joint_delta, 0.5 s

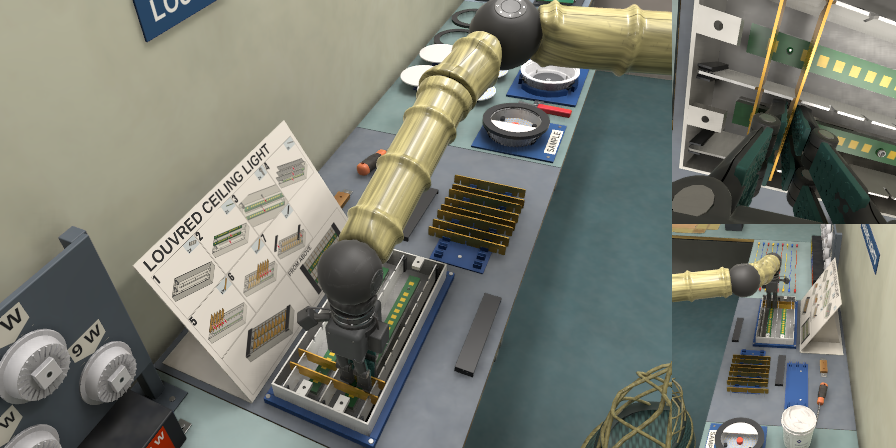R joints 95 -2 70 79 99 71 -94, 715 267 43, 0 0 -100, -13 -99 0, 8. Torso joints 605. Camera 515 742 812, 31 -69 -66, -94 -34 -8

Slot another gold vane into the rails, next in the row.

R535551510574509510517501
